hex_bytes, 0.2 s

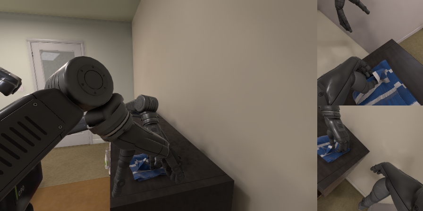R -26 215 290, 0 100 0, 88 0 47, 96, tips 15 -12 123, 21 106 124, 4 106 125, -12 107 121, -28 103 103. L -24 317 519, 0 100 0, -35 0 94, 16, tips 15 -31 124, 21 -62 126, 4 -62 125, -13 -62 122, -27 -65 109. Camera 346, 0 20 98, 100 0 0

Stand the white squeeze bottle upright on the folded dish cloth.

8008008008008008000008008008008008008008008008008008008008008008008368826FC800800800D33800800800800800800800800800800800800800800800
